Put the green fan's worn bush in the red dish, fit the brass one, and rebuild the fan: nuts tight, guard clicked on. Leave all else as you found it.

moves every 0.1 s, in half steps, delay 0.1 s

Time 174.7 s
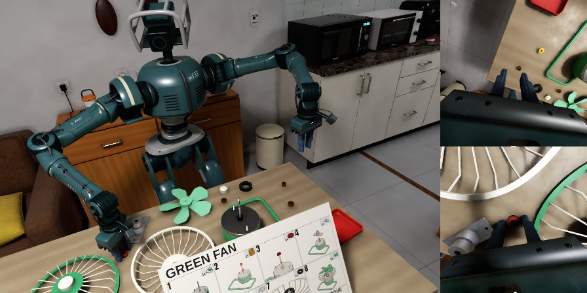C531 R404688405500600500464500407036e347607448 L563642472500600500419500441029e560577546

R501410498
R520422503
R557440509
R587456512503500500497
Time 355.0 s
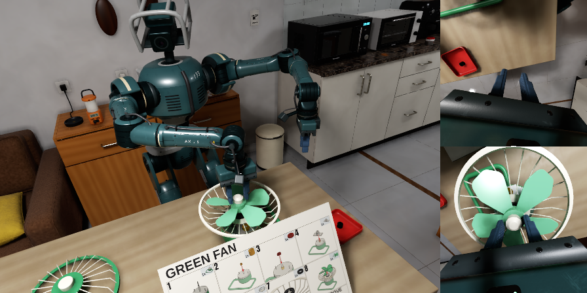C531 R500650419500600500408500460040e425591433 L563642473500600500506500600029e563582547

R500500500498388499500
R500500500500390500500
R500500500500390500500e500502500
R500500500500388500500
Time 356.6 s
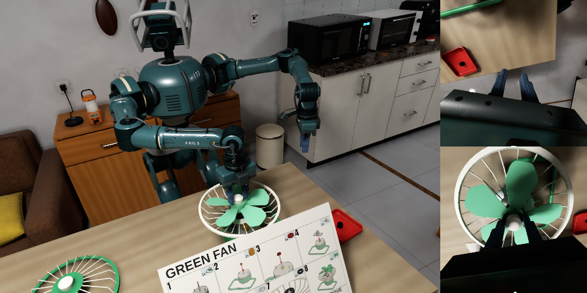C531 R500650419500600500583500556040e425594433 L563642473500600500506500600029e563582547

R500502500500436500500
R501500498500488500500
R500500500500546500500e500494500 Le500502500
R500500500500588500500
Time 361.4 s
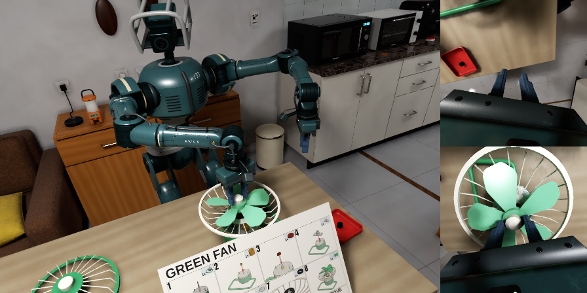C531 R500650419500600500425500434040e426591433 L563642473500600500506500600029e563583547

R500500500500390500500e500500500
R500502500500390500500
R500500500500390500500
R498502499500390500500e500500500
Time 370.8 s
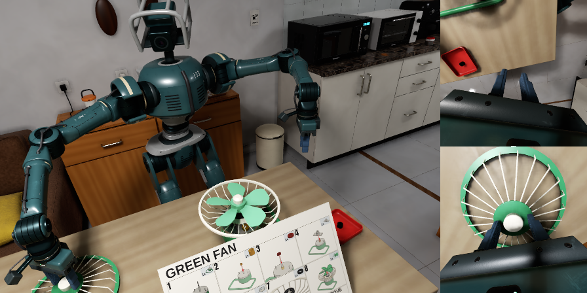C531 R376676371500600500403500525056e356600441 L563642473500600500506500600029e563582547

R500500500500500500460
R501500498500500500460
R501500498500500500460
R500500500500500500460
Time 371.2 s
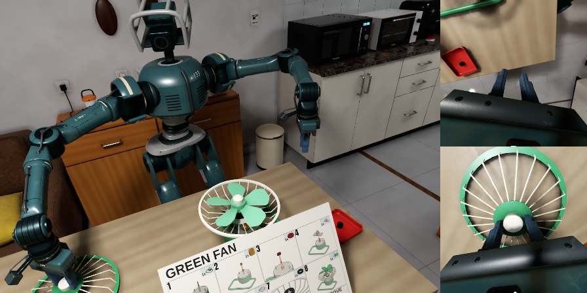C531 R376676371500600500403500525041e356600441 L563642473500600500506500600029e563582547

hold
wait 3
R500490500
R503476502500498500500
R521444509498488499500
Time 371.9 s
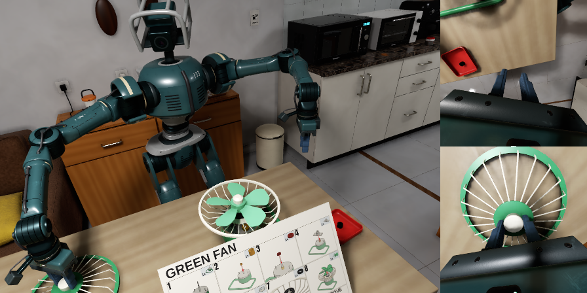C531 R376674372500600500403500525037e355599441 L563642473500600500506500600029e563582547

R542418515500476500500
R564414522500470500500
R579428529500470500500
R587442535500470500500e508482496
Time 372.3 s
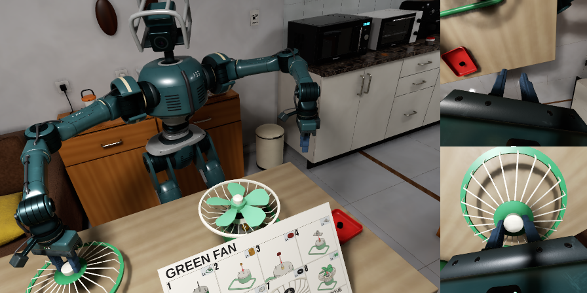C531 R387658375500600500400500507037e353595443 L563642473500600500506500600029e563582547

R591448536501470498500e517482488
R596454537501470498500e525484484
R598460536500470500500e534482479
R598462536500470500500e537486478
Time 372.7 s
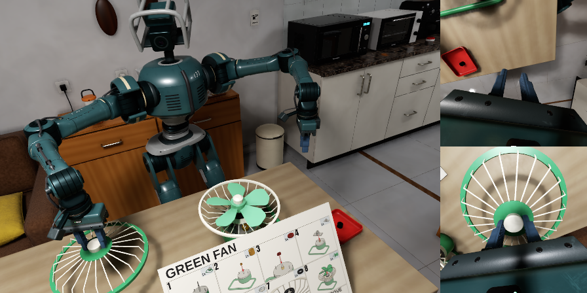C531 R407648383500600500401500484037e358592439 L563642473500600500506500600029e563582547

R600464538501470498500e544488476
R600470538501470498500e548484477
R600470538500470500500
R602470539500470500500
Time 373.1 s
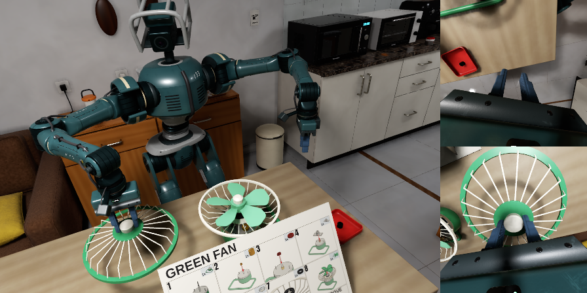C531 R426641390500600500406500465037e365589436 L563642473500600500506500600029e563582547

R602472539500470500500
R602476539500470500500
R602478539500470500500
R602478539501470498500e577482489
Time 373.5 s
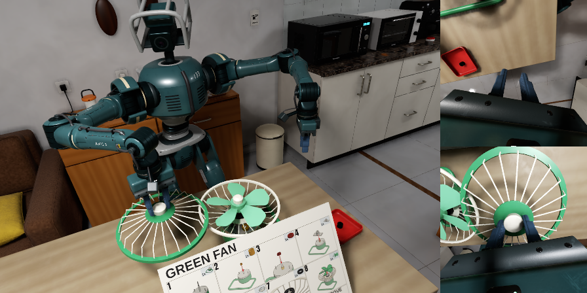C531 R448636399500600500417500445037e380586431 L563642473500600500506500600029e563582547

R602480539501470498500e585482492
R604482539498470499500e588484498
R604486539498470499500e592486503
R603486540500470500500
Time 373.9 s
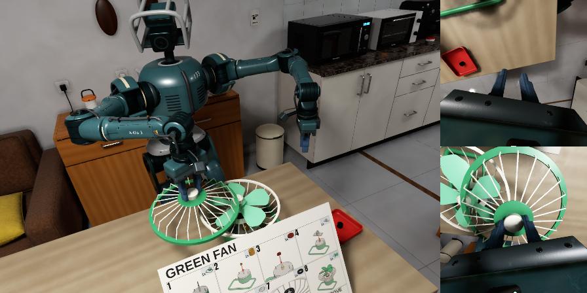C531 R470631408500600500432500427037e398583429 L563642473500600500506500600029e563582547

R603490540500470500500
R602502539500470500500
R591516533498472499500
R555534520498482499500
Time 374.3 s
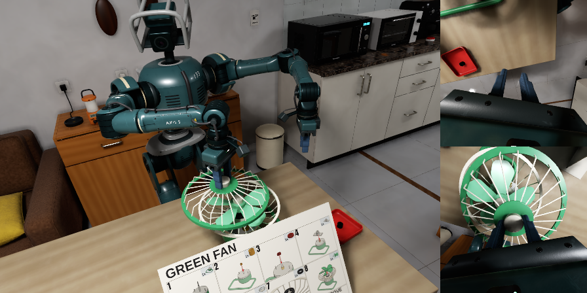C531 R493630416499600500450500413037e420582433 L563642473500600500506500600029e563582547

R518544506
R500530500
R497510500
hold
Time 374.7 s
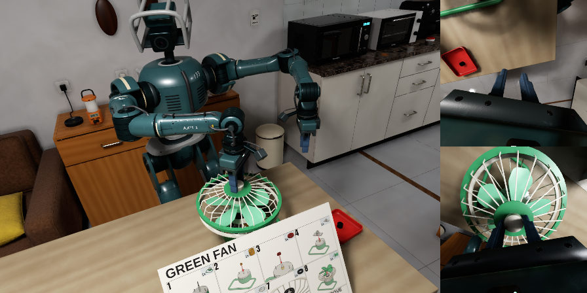C531 R500637419500600500457500410037e426586434 L563642473500600500506500600029e563582547

hold
hold
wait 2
R498498499
hold
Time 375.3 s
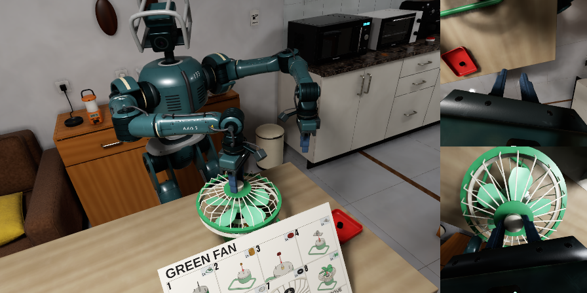C531 R500637419500600500457500410037e426586434 L563642473500600500506500600029e563582547

hold
hold
R500510500e500498500
R499522502e498502499
R497524500
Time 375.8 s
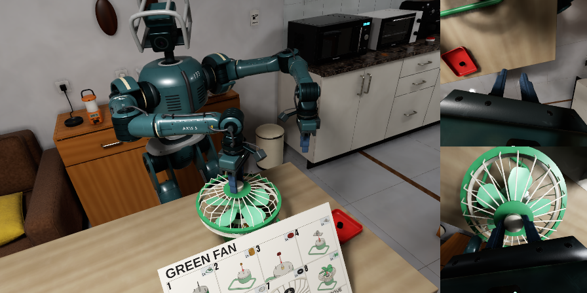C531 R499638419500600500457500410037e426586434 L563642473500600500506500600029e563582547

R498520499
R500518500
R500518500
R500518500
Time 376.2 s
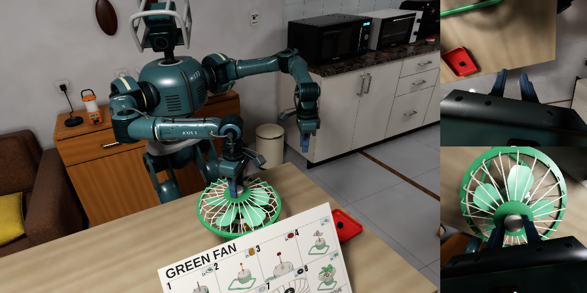C531 R499642419501600501457501410037e425588433 L563642473500600500506500600029e563582547

hold
hold
hold
R497520500
R498526499
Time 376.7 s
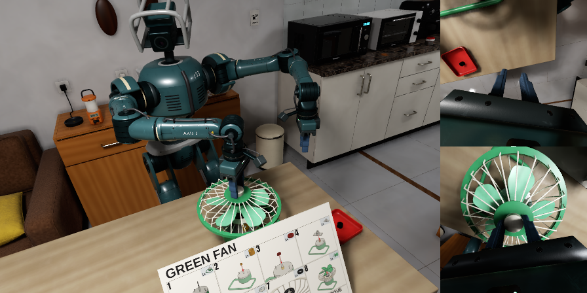C531 R500643419500600499457500410037e425588434 L563642473500600500506500600029e563582547

R498534499
R498540499
hold
hold
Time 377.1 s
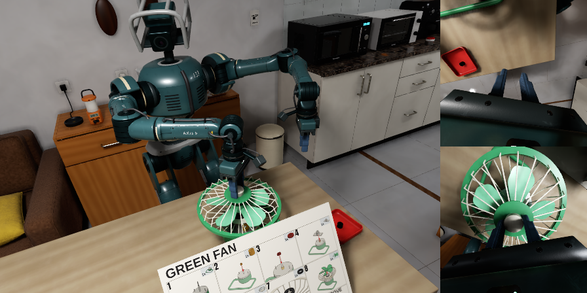C531 R500643419501600499457500410037e425588434 L563642473500600500506500600029e563582547

hold
R497526500
R497516500
R497504500
R497494500
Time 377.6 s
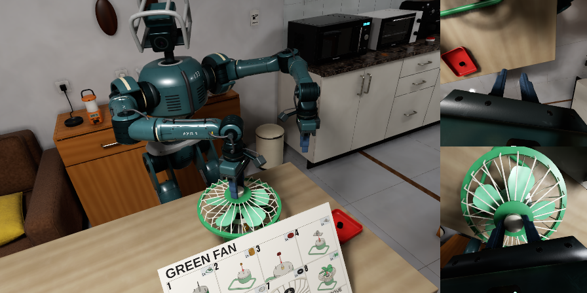C531 R500643419501600499457500410037e425588433 L563642473500600500506500600029e563582547

R497490500
hold
hold
R497494500
R498498499500500500520
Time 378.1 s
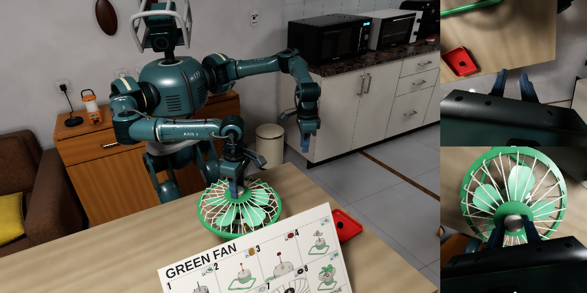C531 R500643419500600500457500410037e425588433 L563642473500600500506500600029e563582547

R498500499
hold
hold
R500496500
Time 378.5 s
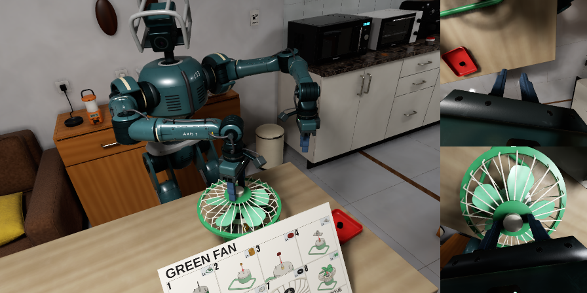C531 R499643419500600499457500410057e425588433 L563642473500600500506500600029e563582547

R499476502
R494458498
R465458480e468474493
R431470461
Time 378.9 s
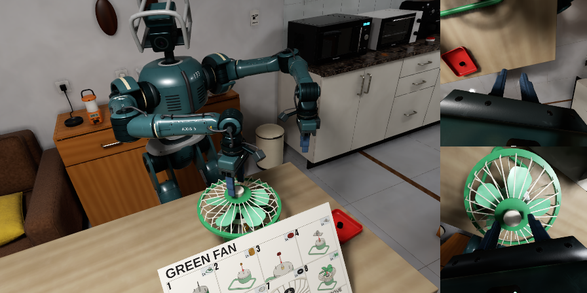C531 R498637418500600499457500410057e425586434 L563642473500600500506500600029e563582547

R411482451
R407490450
R408494449
R408496449e427498493
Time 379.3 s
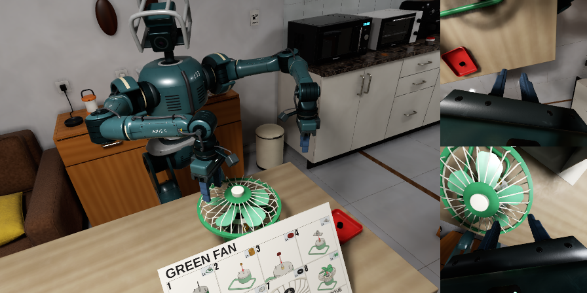C531 R477633406500600499457500410057e405585429 L563642473500600500506500600029e563582547

R408498449e431498497
R409498451e430502501
R407500450e436502504
R408498449
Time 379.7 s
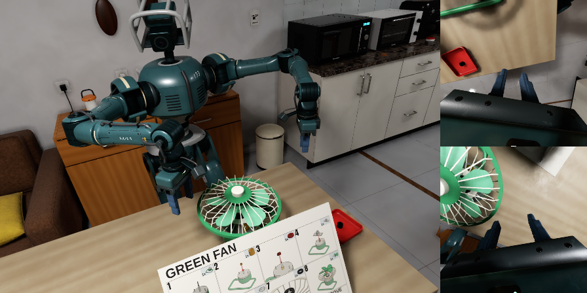C531 R459633397500600500457500410057e393584429 L563642473500600500506500600029e563582547

R408498449
R415500453
R447502471
hold
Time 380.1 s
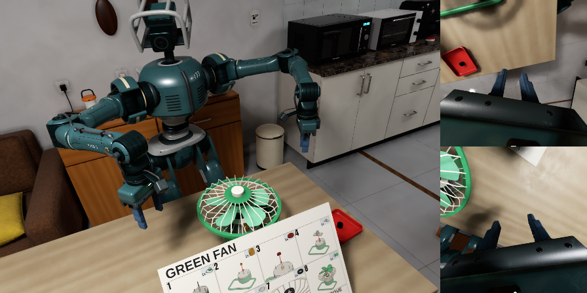C531 R440633386500600500457500410057e380586431 L563642473500600500506500600029e563582547

hold
hold
R500500500
hold
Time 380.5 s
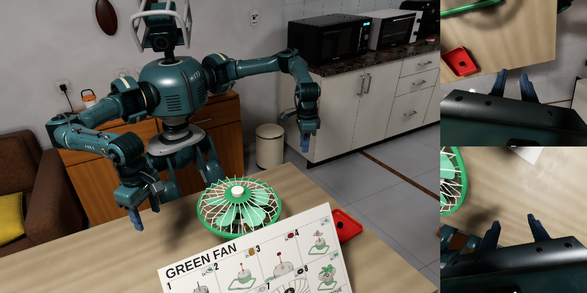C531 R440632386500600500457500410057e380586431 L563642473500600500506500600029e563582547

hold
hold
hold
hold
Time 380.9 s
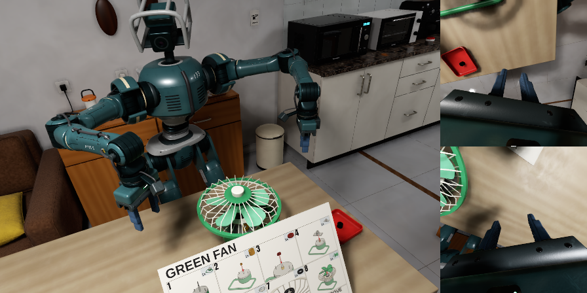C531 R440632386500600500457500410057e380586431 L563642473500600500506500600029e563582547

hold
hold
hold
hold
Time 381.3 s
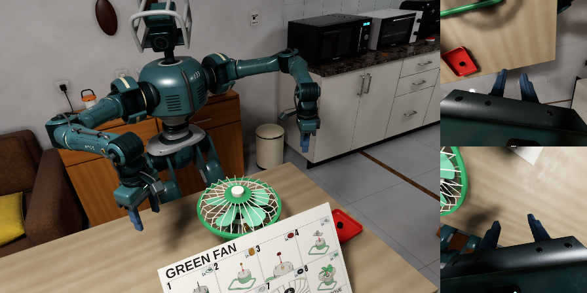C531 R440632386500600500457500410057e380586431 L563642473500600500506500600029e563582547

done
